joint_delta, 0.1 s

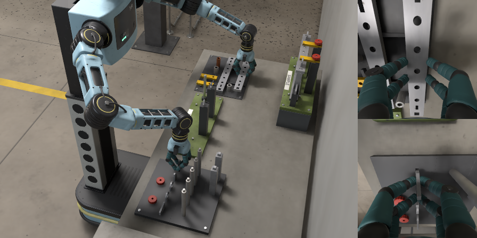R joints 58 57 -88 98 -118 73 -133, 436 -304 47, 0 -14 -99, 100 0 0, 0, tips 19 -6 130, 19 9 131, -19 5 130, -19 -5 129. L joints 56 41 -70 49 -107 71 6, 552 392 35, 0 0 -100, 100 0 0, 29, tips 19 22 130, 19 -23 130, -19 -23 130, -19 22 130. Torso joints 809. Base. Camera 779 -1359 1319, -23 70 -68, 95 31 0

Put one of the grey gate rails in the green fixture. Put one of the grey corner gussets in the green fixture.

R499502500503499499501501t500527482i500458463m500463467r500537467 L514567505629501550560485t500473487i500542474m500542474r500458475 B500500500
